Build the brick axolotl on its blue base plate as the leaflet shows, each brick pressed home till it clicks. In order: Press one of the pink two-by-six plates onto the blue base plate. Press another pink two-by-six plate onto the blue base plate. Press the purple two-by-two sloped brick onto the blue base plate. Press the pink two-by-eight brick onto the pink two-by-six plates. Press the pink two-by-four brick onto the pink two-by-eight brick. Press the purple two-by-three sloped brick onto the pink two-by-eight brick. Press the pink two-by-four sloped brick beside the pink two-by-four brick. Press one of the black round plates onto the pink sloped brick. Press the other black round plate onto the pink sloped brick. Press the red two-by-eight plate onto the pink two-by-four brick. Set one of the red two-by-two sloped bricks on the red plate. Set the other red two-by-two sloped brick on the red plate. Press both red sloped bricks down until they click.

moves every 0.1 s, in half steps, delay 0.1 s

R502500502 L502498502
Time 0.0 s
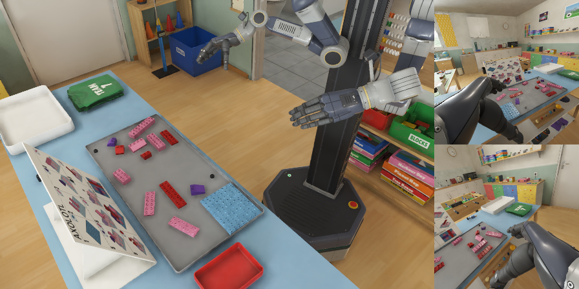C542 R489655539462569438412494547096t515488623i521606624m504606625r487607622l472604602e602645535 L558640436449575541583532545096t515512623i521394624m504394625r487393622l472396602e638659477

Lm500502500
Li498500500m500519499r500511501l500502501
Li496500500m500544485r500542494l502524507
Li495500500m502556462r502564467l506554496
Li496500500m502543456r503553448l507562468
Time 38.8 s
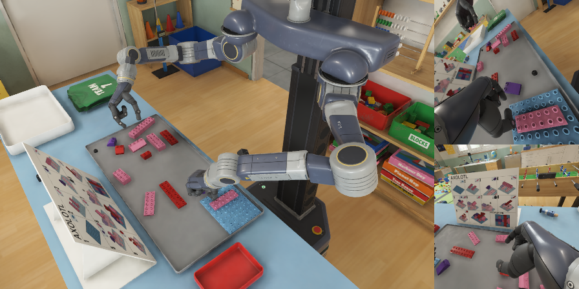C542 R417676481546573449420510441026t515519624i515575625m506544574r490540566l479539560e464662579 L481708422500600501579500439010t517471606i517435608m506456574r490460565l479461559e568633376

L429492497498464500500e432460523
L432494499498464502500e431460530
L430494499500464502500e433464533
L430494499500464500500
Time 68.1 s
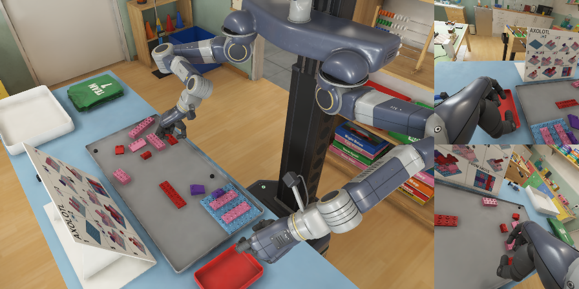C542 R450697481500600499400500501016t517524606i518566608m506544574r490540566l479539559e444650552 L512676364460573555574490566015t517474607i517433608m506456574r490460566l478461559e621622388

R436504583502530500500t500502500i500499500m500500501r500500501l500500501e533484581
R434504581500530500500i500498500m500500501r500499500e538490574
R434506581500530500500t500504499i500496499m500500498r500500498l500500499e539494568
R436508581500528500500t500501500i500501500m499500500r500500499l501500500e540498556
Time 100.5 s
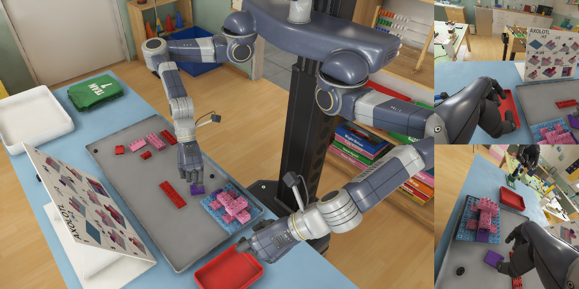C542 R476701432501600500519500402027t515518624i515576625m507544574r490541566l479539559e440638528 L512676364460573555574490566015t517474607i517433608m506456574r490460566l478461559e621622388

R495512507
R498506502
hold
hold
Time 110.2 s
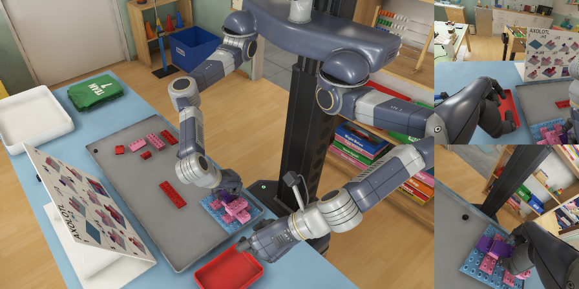C542 R499706419501600499579500561013t516527624i516567625m507545563r490542556l478541551e469647474 L512676364460573555574490566015t517474607i517433608m506456574r490460566l478461559e621622388

hold
R500514504
R500508504
R500502504
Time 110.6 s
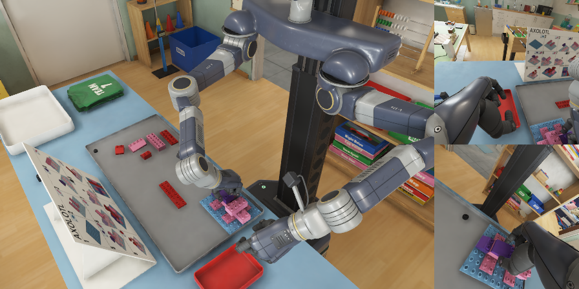C542 R499706419501600499579500562014t515527624i517567625m507545563r490542556l478541551e469646474 L512676364460573555574490566015t517474607i517433608m506456574r490460566l478461559e621622388

R500496504
R500496504
hold
Rt504535485m500500499r499501499
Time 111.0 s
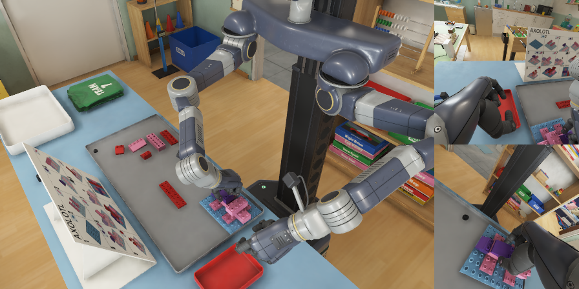C542 R499706419501600499579500562014t515527624i517567625m507545563r490542556l478541551e468645474 L512676364460573555574490566015t517474607i517433608m506456574r490460566l478461559e621622388

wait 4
R500498504
hold
hold
Rt504527490i503473490
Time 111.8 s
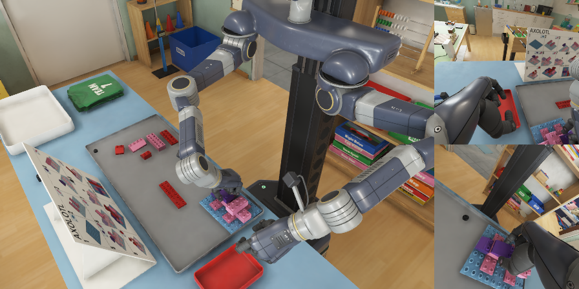C542 R499706420501600499579500562014t515527624i517567625m507545562r489543556l478542551e468645474 L512676364460573555574490566015t517474607i517433608m506456574r490460566l478461559e621622388

Rt501509498i500491498
Rt500499500i499501500
Rt500498500i499502500
Rt500497500i500503500
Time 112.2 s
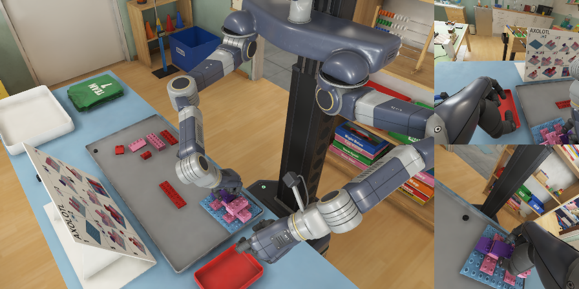C542 R499706420501600499579500562016t515525624i517569625m507545562r489543556l478542551e468645474 L512676364460573555574490566015t517474607i517433608m506456574r490460566l478461559e621622388

Rt500496500i500503500
Rt500492500i499507500m500499505r500498504l500499502
Rt500494500i498505500m500499506r500499503l501498505
Rt500497500m500500506r500498507l500499504
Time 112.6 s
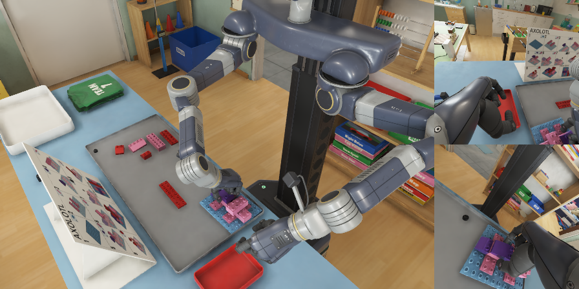C542 R499706420501600499579500562026t515518624i516575625m507544566r490542558l478540553e468645474 L512676364460573555574490566015t517474607i517433608m506456574r490460566l478461559e621622388

Ri499500500m499500506r500500504
Rm499500506l501499503
Rr500500502
Rr500500502l501499503
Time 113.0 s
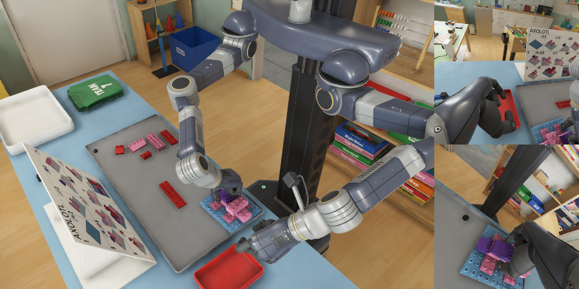C542 R499706420501600499579500562026t515518624i515575625m506544573r490541563l479539558e468645474 L512676364460573555574490566015t517474607i517433608m506456574r490460566l478461559e621622388

Rm500500501r500500502
Rr500500502
Rl500500501
Rr500499501
R500496504t501496500i500504500
R500486504t501487500i500513500
R498474504500502500500t500486500i500514500
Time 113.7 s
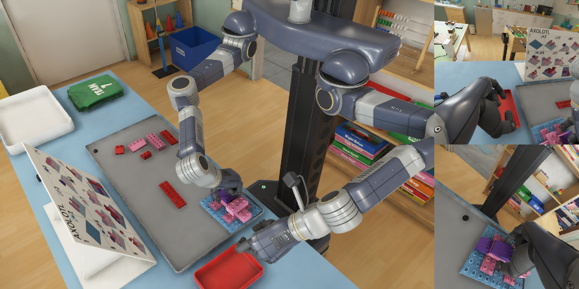C542 R499705420501600499579500562029t515516624i515577626m506544574r490540566l478539559e468645474 L512676364460573555574490566015t517474607i517433608m506456574r490460566l478461559e621622388

R489468511500510500500
R480472520500520500500
R471482527500528500500t500498500
R465490532500534500500
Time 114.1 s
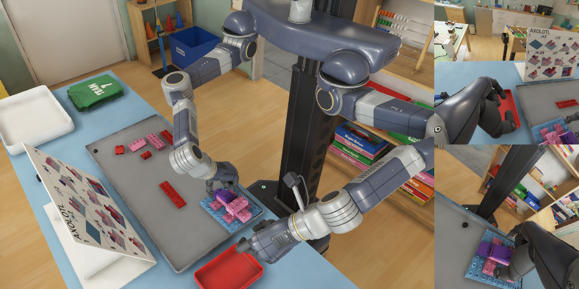C542 R496699422500600499585500553048t515504624i515590626m506544574r490540566l478539559e463644478 L512676364460573555574490566015t517474607i517433608m506456574r490460566l478461559e621622388

R463494534500536500500
R465496534500538500500e456502559
R465498532500538500500e460500563
R463498534500536500500e465504564
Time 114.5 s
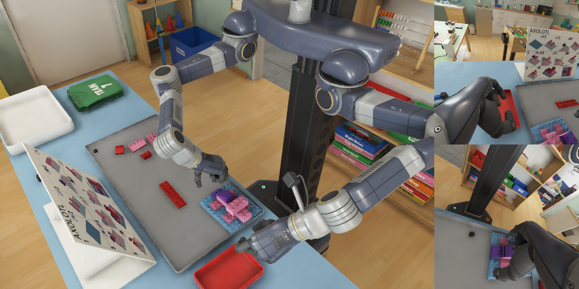C542 R487698430500600499597500524048t515503624i515590625m506544574r490540566l478539559e451645495 L512676364460573555574490566015t517474607i517433608m506456574r490460566l478461559e621622388

R463498534500536498500
R463498534500536498500
R463498532500536500500
R465498532500536500500
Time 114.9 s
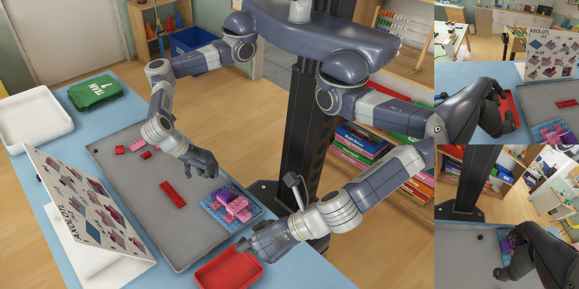C542 R480698436500600499600500500048t515503624i515590625m506544574r490540566l478539559e445646506 L512676364460573555574490566015t517474607i517433608m506456574r490460566l478461559e621622388

R465498534500538500500e485502564
R463498534500538500500e487498566
R463498534500536500500e491500563
R463500532500536500500e495502563
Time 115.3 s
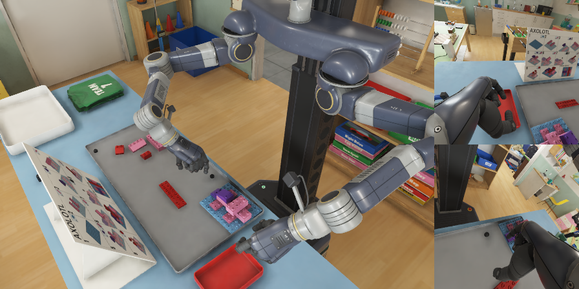C542 R472698443500600500596500471048t515503624i515590625m506544574r490540566l478539559e442647521 L512676364460573555574490566015t517474607i517433608m506456574r490460566l478461559e621622388

R463500532500536500500e499502562
R465500534500536498500e501500564
R465500534500536500500e504504560
R463498532500536500500e506502558
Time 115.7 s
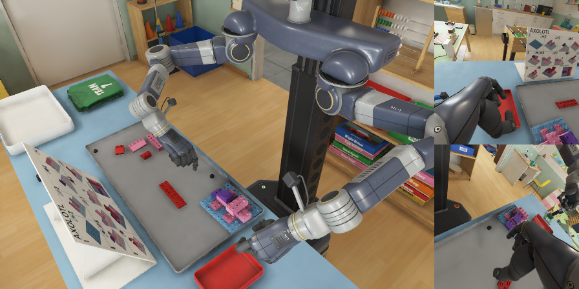C542 R463698449500600500584499446048t515503624i515590625m506544574r490540566l478539559e441647536 L512676364460573555574490566015t517474607i517433608m506456574r490460566l478461559e621622388

R463498532500536500500e508498555
R463500532500538500500e510496553
R465500532500538500500
R465500534500536500500
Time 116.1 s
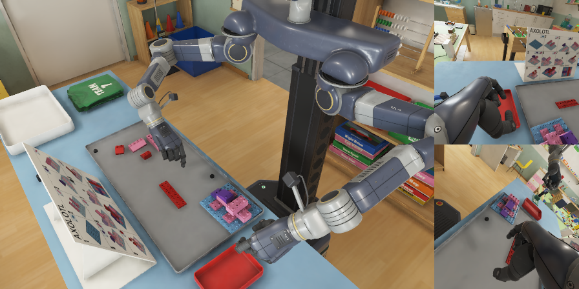C542 R454698457500600500562499422048t515503624i515590625m506544574r490540566l478539559e444647552 L512676364460573555574490566015t517474607i517433608m506456574r490460566l478461559e621622388

R465500532500536500500
R465500532500536500500
R465502532500536500500e517490542
R463502532500536500500
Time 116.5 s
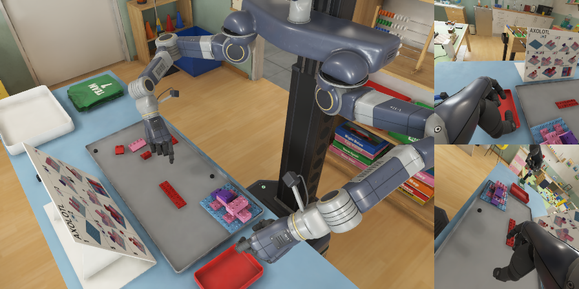C542 R447698463500600499542499409048t515503624i515590625m506544574r490540566l478539559e447647560 L512676364460573555574490566015t517474607i517433608m506456574r490460566l478461559e621622388

R463500532500536500500
R465500532500536500500
R465500532500538500500
R465502532500538500500e515480529
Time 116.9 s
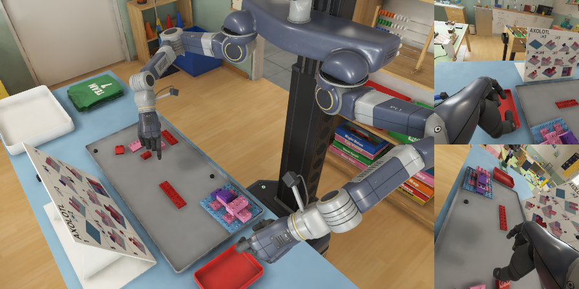C542 R439699470501600499515499401048t515503624i515590625m506544574r490540566l478539559e451645569 L512676364460573555574490566015t517474607i517433608m506456574r490460566l478461559e621622388

R465502532500536502500e515480527
R463502532500536502500e514484523
R465502532500536500500
R465502532500536500500
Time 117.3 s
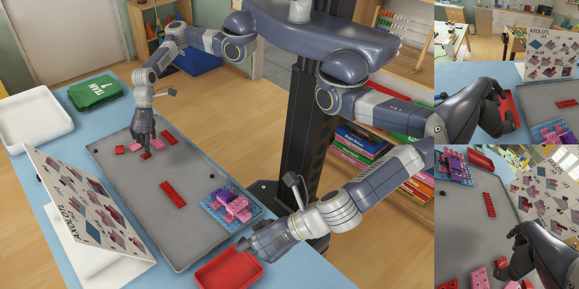C542 R430699477500600499483499402048t515503624i515590625m506544574r490540566l478539559e456641577 L512676364460573555574490566015t517474607i517433608m506456574r490460566l478461559e621622388

R465502532500536500500
R465504532502538500500
R465504532502538500500
R463504532500536502500e507484509
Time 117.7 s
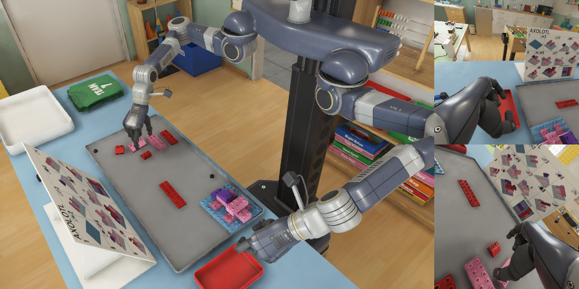C542 R422700483501600500459500409048t515503624i515590625m506544574r490540566l478539559e458639580 L512676364460573555574490566015t517474607i517433608m506456574r490460566l478461559e621622388

R467506530500534502500
R469506529500532500500
R474506525500528500500
R480506518500522500500
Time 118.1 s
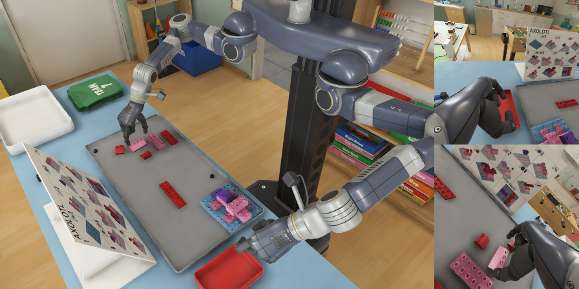C542 R415702490501600500437500422048t515503624i515590625m506544574r490540566l478539559e459637582 L512676364460573555574490566015t517474607i517433608m506456574r490460566l478461559e621622388

R487506511500514500500
R493508509500510502500
hold
R500500502
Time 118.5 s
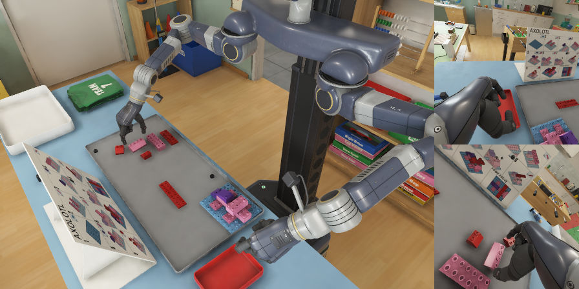C542 R412703492500600500429500429048t515503624i515590625m506544574r490540566l478539559e460638583 L512676364460573555574490566015t517474607i517433608m506456574r490460566l478461559e621622388

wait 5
R502500500
hold
hold
hold
R500510502
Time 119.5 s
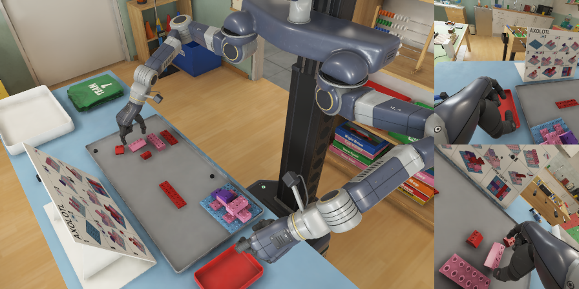C542 R412704492500600500429500429048t515503624i515590625m506544574r490540566l478539559e460638583 L512676364460573555574490566015t517474607i517433608m506456574r490460566l478461559e621622388

R500520502
R502528500
R502530500e495510492
R502526502e495510490
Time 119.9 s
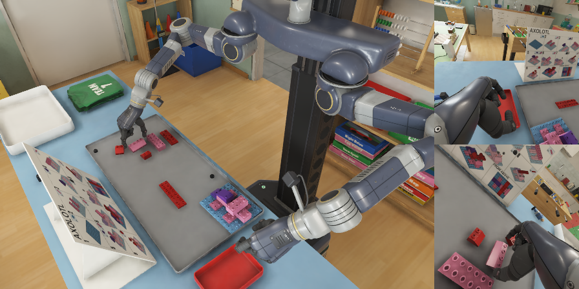C542 R412709492500600500429500429048t515503624i515590625m506544574r490540566l478539559e460641582 L512676364460573555574490566015t517474607i517433608m506456574r490460566l478461559e621622388

R500520502500500500500
R502516502
R502510500
hold
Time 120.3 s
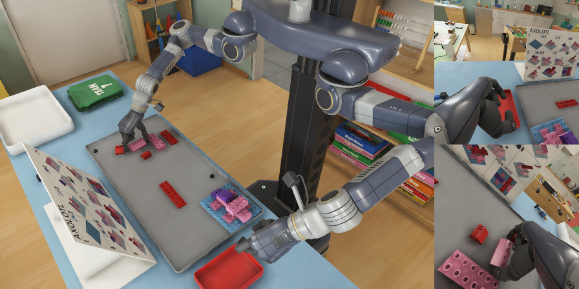C542 R412713492500600500429500429048t515503624i515590625m506544574r490540566l478539559e459643582 L512676364460573555574490566015t517474607i517433608m506456574r490460566l478461559e621622388

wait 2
Rt500505500i500495500
hold
Rt500505500
Rt500505500i500495500
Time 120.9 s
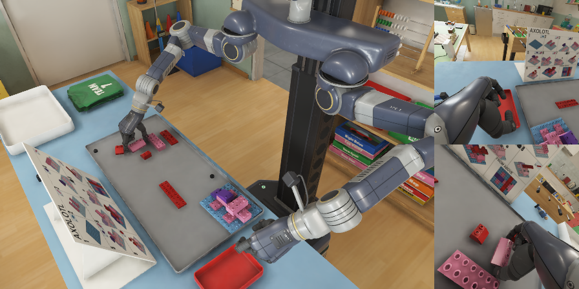C542 R412713491500600500429500429044t515506624i515586626m506544574r490540566l478539559e459644581 L512676364460573555574490566015t517474607i517433608m506456574r490460566l478461559e621622388

Ri500495500
Rt500501500i500499500
Rt500508500i500493500m500500499r500500499l501500499
Rt501516499i501485499m500500497r500500497l501500497
Rt501521498i501480498
Ri502480498m500500497r500500497
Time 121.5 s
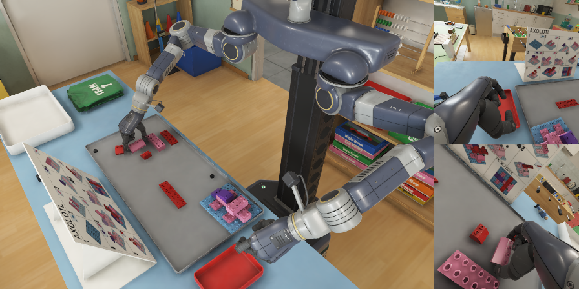C542 R412713491500600500429500429039t515510624i515583626m506544572r490540564l479539558e459644581 L512676364460573555574490566015t517474607i517433608m506456574r490460566l478461559e621622388

Rt501521497i502479497m500500497r500500497l501501497
Rm500500497
Rm500500497r500500497
Rm500500497r500501497l500500498
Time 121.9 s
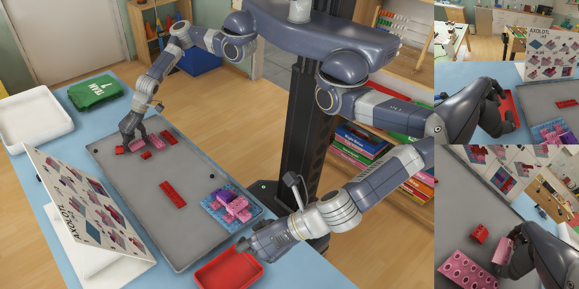C542 R412713491500600500429500429038t515510624i515583625m506544569r490540561l479540554e459644581 L512676364460573555574490566015t517474607i517433608m506456574r490460566l478461559e621622388

hold
R502494502t502521498m501500497r500501497l500500498
R502484502
R511472493500502500500
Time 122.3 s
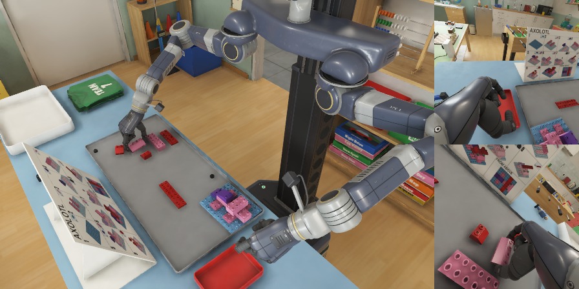C542 R412712492500600500429500429038t515510624i515583625m507544565r490541557l479540552e460643582 L512676364460573555574490566015t517474607i517433608m506456574r490460566l478461559e621622388

R528462477m500501498r500501499l500501499
R548458461e484482484
R563460447e475482471
R572466438500502500500
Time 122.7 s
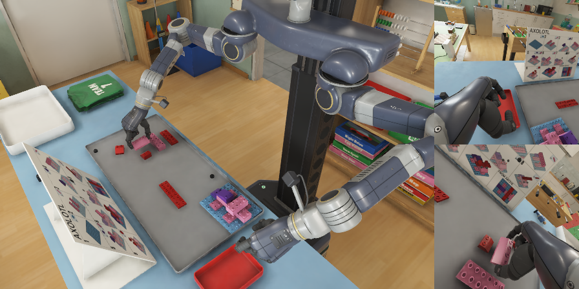C542 R420704485500600500429500430039t515510624i515583625m507545563r490542556l478541551e458640580 L512676364460573555574490566015t517474607i517433608m506456574r490460566l478461559e621622388

R576474436
R576478436
R575480434500502500500e458500428
R577484433e457496418
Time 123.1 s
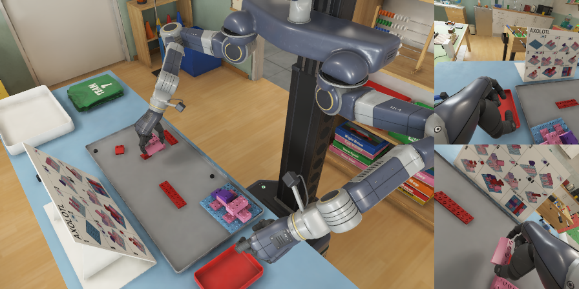C542 R438698469500600500427500431039t515510624i515583625m507545563r490542556l478541551e448640566 L512676364460573555574490566015t517474607i517433608m506456574r490460566l478461559e621622388

R577486433
R578486435500502500500
R578488435e474506392
R577488433e482500385
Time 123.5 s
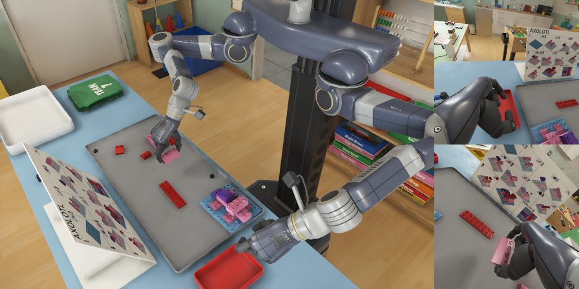C542 R455695454500600499427500432039t515510624i515583625m507545563r490542556l478541551e441642544 L512676364460573555574490566015t517474607i517433608m506456574r490460566l478461559e621622388

R576490436500502500500e491498382
R576492436e502502383
R575492434500502500500e513502380
R578492435e524504383
